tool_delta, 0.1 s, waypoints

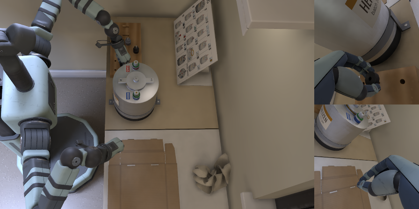R -60 1216 330, 0 100 0, 74 0 68, 0, tips 13 37 104, 14 46 105, 5 37 57, -8 35 50. L -51 1415 833, 0 100 0, -63 0 78, 20, tips 12 -21 104, 20 -54 106, 5 -54 105, -8 -34 49. Base. Camera 2264, 8 91 40, 100 -9 0

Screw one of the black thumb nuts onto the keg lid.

R499499500499500500501t500502499i500497499m500500500r500500500 L502498454500500498485t502487497i499507498m500505498r500500500
